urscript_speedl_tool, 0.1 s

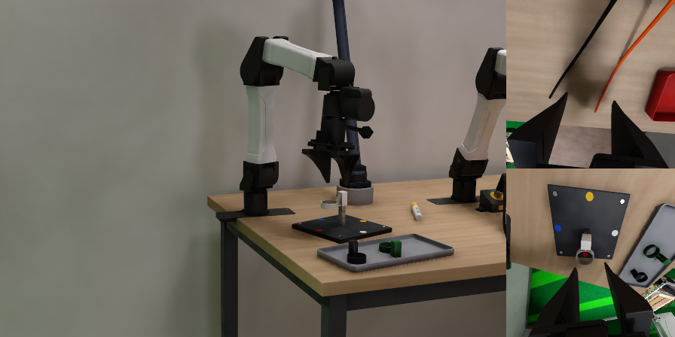R 197 380 1850, -9 99 -10, 81 1 -58, 46. L 669 394 1872, -2 100 3, 97 2 23, 75. Camera 509, 0 19 98, 100 0 0

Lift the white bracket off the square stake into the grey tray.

speedl(in_tool([0.076, -0.010, 0.010, 0.11, -0.06, 0.71]), a=5) # right
rq_move(99) # right
speedl(in_tool([0.000, 0.000, 0.000, 0.00, 0.00, 0.00]), a=5) # left
rq_move(0) # left
